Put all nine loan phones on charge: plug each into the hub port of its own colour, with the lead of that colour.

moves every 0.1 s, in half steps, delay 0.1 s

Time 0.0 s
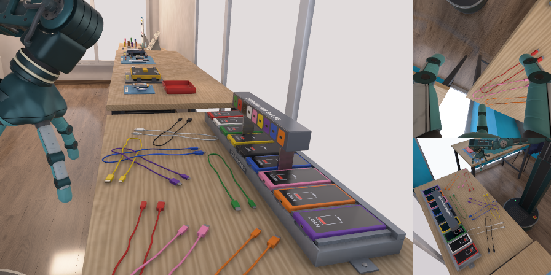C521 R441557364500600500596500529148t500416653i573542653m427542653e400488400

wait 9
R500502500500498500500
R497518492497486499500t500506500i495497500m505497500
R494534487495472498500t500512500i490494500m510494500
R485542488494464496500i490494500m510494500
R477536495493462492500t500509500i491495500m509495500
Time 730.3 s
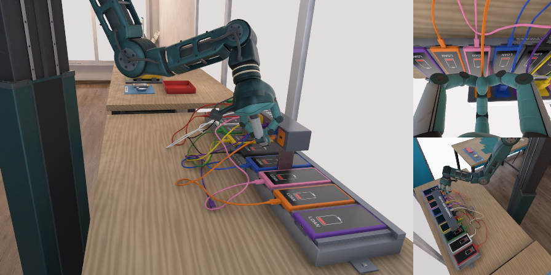C521 R545562424543589514523475594012t500486637i513508637m511494625e463522453

Rt501517487i477487477m502498497
Rt501518486i476486476m504498496
R503502501498500501500
R505506502496500499500t501516488i477487478m500500501
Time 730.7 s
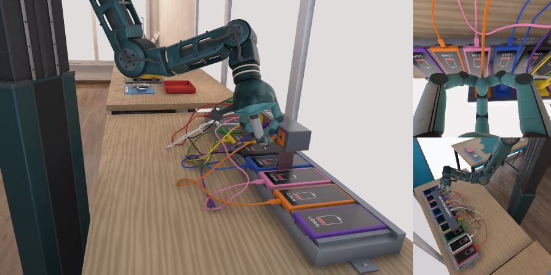C521 R544562424543589513523475594013t500486636i513508636m512493622e463522453

R508504504t501512492i481490484m495503506
R508504504i482490485m494504507
R507500502t500513492i483490488m497502504
R504500501t500516489i480488484m501500500
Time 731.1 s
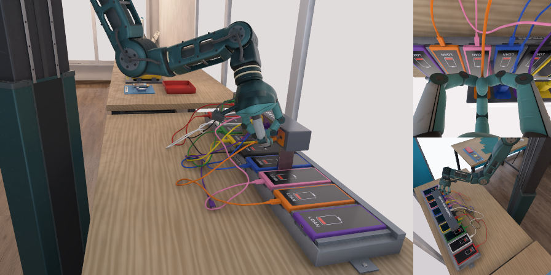C521 R546563425543589512523476595011t500485637i513508637m510494625e463521453

R504500501t500518487i477487480m504498497
R504500501t500519485i475486477m505497495
Rt500519486i475486478m504498496
R504500501t500516489i478488483m499501502
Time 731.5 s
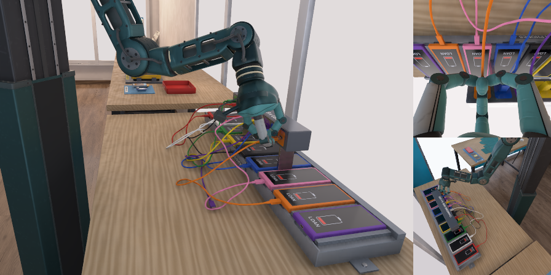C521 R547563425543589512523476595013t500486637i514508637m513492622e464521453

R504500501t500513491i482489486m494503506
R505498502
R505498502t500516489i478488483m499501501
R507500502t500518486i476486479m504498496
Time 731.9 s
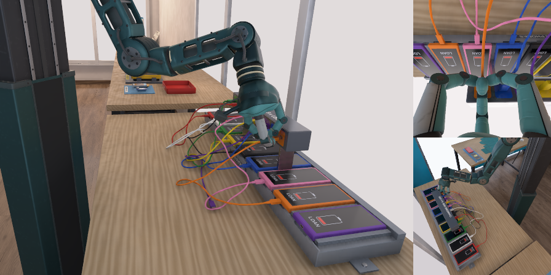C521 R547563425543589512523476594011t500486637i514508637m510494625e464521453

Rt500520484i473485475m506496493
Rt500522482i471483472m507496492
Rt500524480i469482468m506496493
Rt500524479i469482466
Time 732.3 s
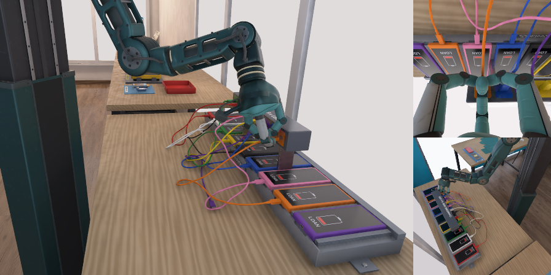C521 R547563425543589512523476594015t500487637i514508637m516491618e465521453

Rm502499500
R508498504498502501500t500524479m500500502
R511496502
R514494504501502502500
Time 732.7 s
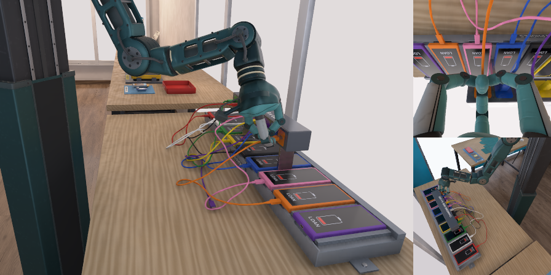C521 R547563425543590511524477594017t500487636i514508637m519489617e465521453

R516494503501504502500m501500499
hold
R514496504
hold
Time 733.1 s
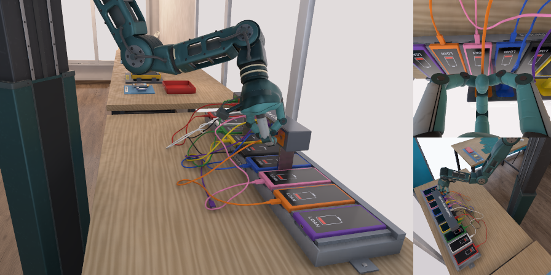C521 R548563425541590510526477594018t500487636i514508637m519489617e467520453

hold
R517496505501500497500
R521496505503500497500
R523496507505500496500
R525494506505498496500
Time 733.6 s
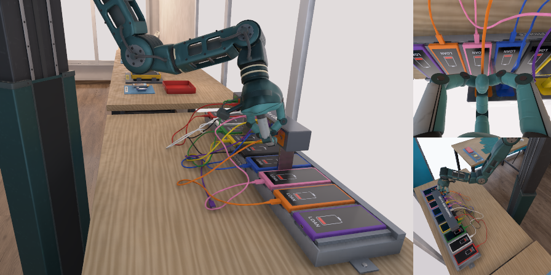C521 R549563425542590512525475594018t500487636i514508637m519489617e467519453

R525496506505500496500
R523496507503500497500
hold
hold
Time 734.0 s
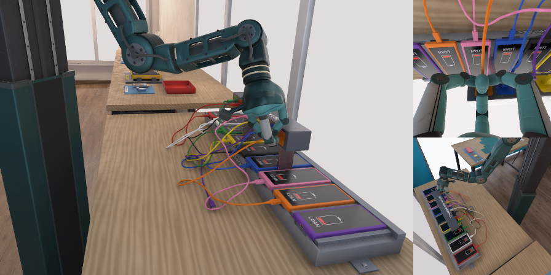C521 R549563425542590515525473593018t500487636i514508637m519489617e468519452

R517496505501500496500t500519485i474485476
R512494504500500494500t500507496i489494494
R510494503501502491500t500499500i499500500
R507494502500502489500i501500500m499501500
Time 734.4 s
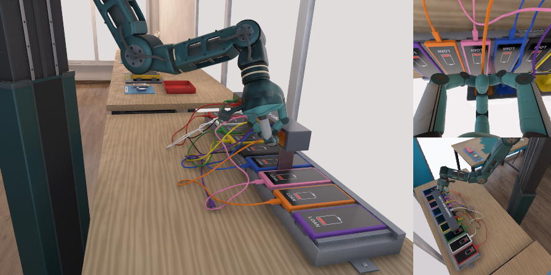C521 R549562425545588515524472593019t500486637i515509638m519489617e466520452

R503496503500500489500t500499499m498501501
R499496503500500489500t500499499i500500499m497502501
Rt500496499i502501499m487507509
R499498503i502501498m477513514
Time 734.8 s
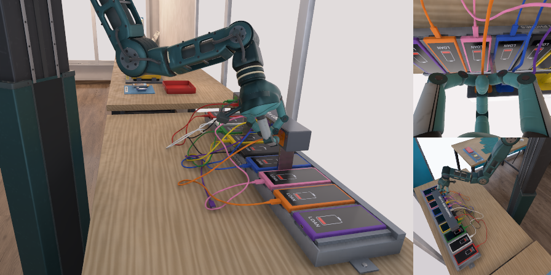C521 R549561425550585515522470593019t500483637i516509638m516491619e463522453

Rt500497499m475514515
Rt500501500m480512511
R503498501t500501500i503502499m478513512
R498486501501500496500i502501500m476514512
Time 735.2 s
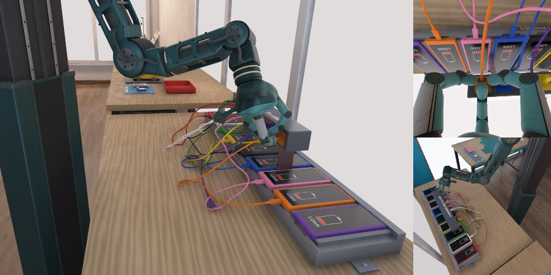C521 R548561425551585515522470593011t500482636i518510636m498501628e462522453

R487474498501500491500i499500500m475514511
R461466490i497498501m490506505
R435456484500502500500m502499500
R412458480500506500500m507496498
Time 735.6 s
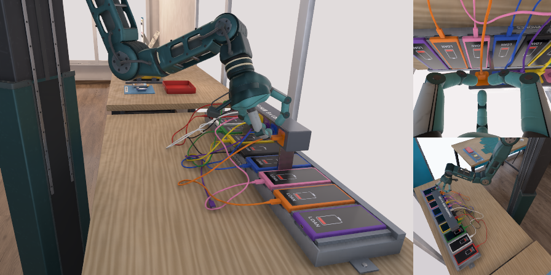C521 R541554423554583515522469593025t500482636i517510637m478512638e456524453

R397474479499510503500
R393502480498514507500
R397528483498518511500
R401548484497520516500
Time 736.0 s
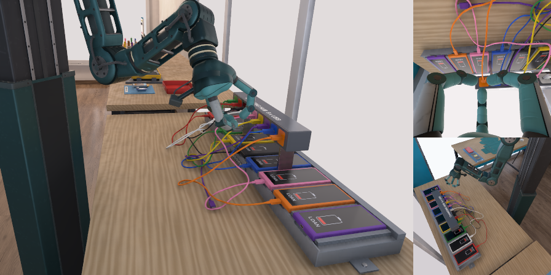C521 R519553419552585509532471590020t500482636i516509637m484509637e442528457

R403554483497522516500
R402556481497524516500
R403556483497524516500
R408554485498522518500
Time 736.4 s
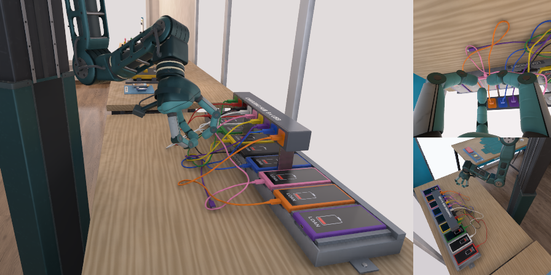C521 R499565415543590500549477584020t500482636i516509637m484509636e430530463

R415550487499520515500
R437538488500516511500
R457526492499510509500
R478512497
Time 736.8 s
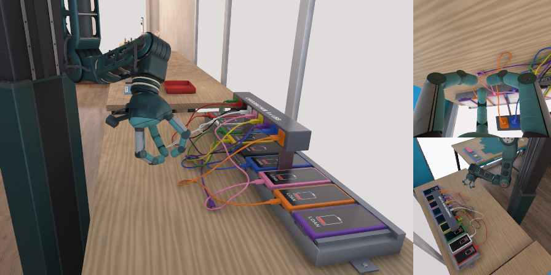C521 R484573413535594495560482578020t500482636i516509637m484509636e423530468

R493504498
hold
hold
hold
hold
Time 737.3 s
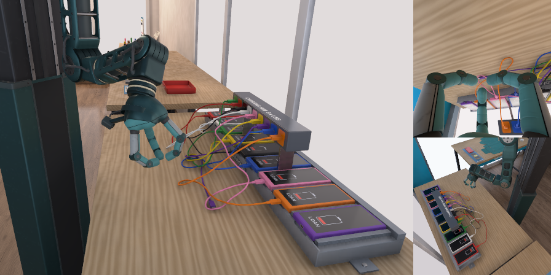C521 R483574412534594494560483578020t500482636i516509637m484509636e423530468

B502500505
B507500519
B514500538
R504502501 B520501553
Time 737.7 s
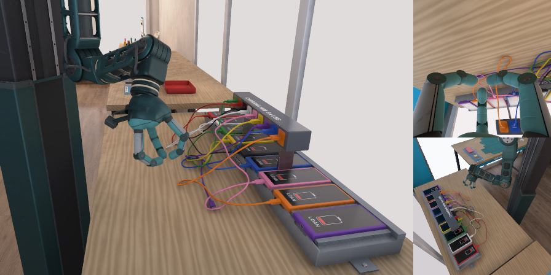C521 R488573415534594496556483581020t500482636i516509637m484509636e426530468

R507502502 B523501560
B522501557
B517501546
B510500528
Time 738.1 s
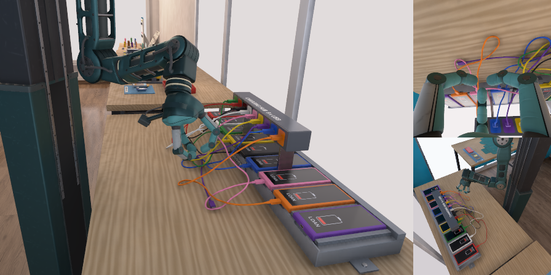C521 R506574427534594502543483589020t500482636i516509637m484509636e434530469

hold
R493498498
hold
R499500498
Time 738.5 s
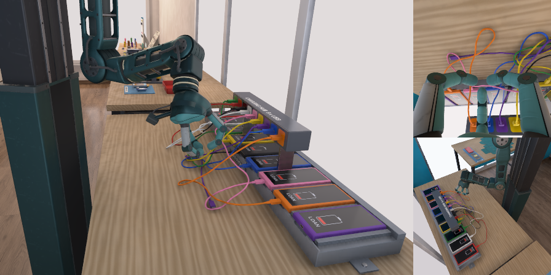C521 R506574428534594502541483590020t500482636i516509637m484509636e435530469

hold
hold
hold
hold
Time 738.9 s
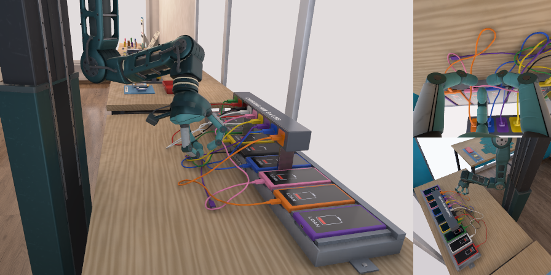C521 R507574428534594502541483589020t500482636i516509637m484509636e435530469

Rm509495502
Rm503499505
Rm501500506
Rm495503507
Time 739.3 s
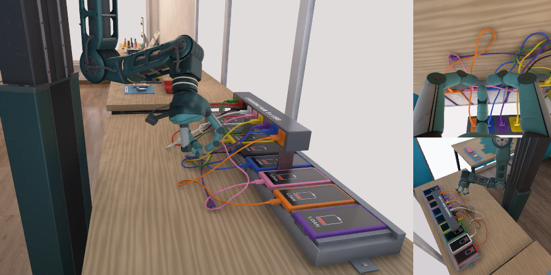C521 R507574428534594502541483589017t500482636i516509637m487507641e435530469

Rm494503507
Rm494504507
Rm494504506
Rm494503505
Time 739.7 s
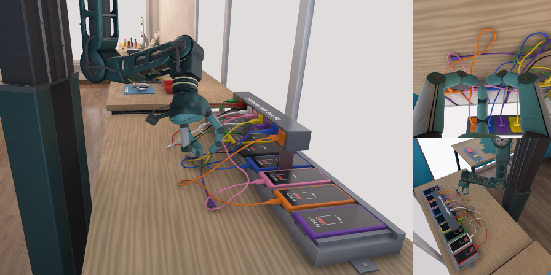C521 R506574428534594502541483589023t500482636i516509637m480511649e435530469

hold
hold
R487512498499500509500
R471526497500500517500
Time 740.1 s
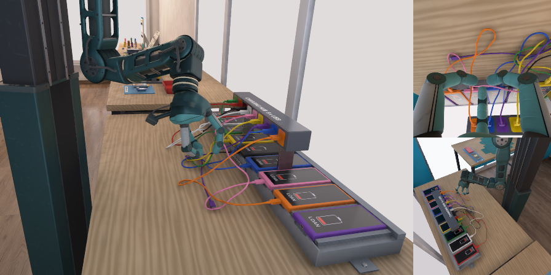C521 R506575428532595502542484589026t500482636i516509637m477513652e435530469

R458540496498500524500
R449550494497500529500
R447554495498500530500
R454552495499500528500
